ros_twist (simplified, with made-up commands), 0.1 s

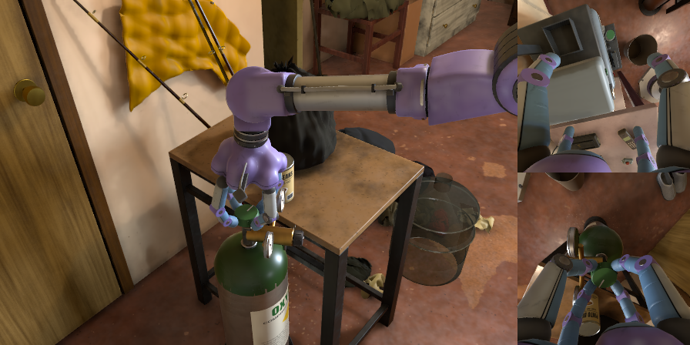R 771 -380 769, 10 0 -99, 77 -64 8, 43, tips 0 -30 178, 31 2 178, -1 33 179, -33 0 179. L 736 258 892, 0 0 -100, 0 -100 0, 195, tips 0 110 179, 110 0 179, 0 -110 179, -110 0 179. Camera 561 285 1410, 21 -76 -61, -97 -22 -5

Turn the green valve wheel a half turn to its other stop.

right_twist: {linear: {x: 0.003, y: -0.004, z: 0.001}, angular: {x: -0.17, y: 0.00, z: 1.72}}
right_gripper: {position: 0.029}
right_thumb: {thumb_x: 0.000, thumb_y: 0.000, thumb_z: 0.000}
right_index: {index_x: 0.003, index_y: -0.021, index_z: -0.007}
right_middle: {middle_x: 0.000, middle_y: 0.000, middle_z: 0.000}
right_ring: {ring_x: 0.000, ring_y: 0.013, ring_z: -0.001}
left_twist: {linear: {x: 0.000, y: 0.000, z: 0.000}, angular: {x: 0.00, y: 0.00, z: 0.00}}
left_gripper: {position: 0.195}
left_thumb: {thumb_x: 0.000, thumb_y: 0.000, thumb_z: 0.000}
left_index: {index_x: 0.000, index_y: 0.000, index_z: 0.000}
left_middle: {middle_x: 0.000, middle_y: 0.000, middle_z: 0.000}
left_ring: {ring_x: 0.000, ring_y: 0.000, ring_z: 0.000}
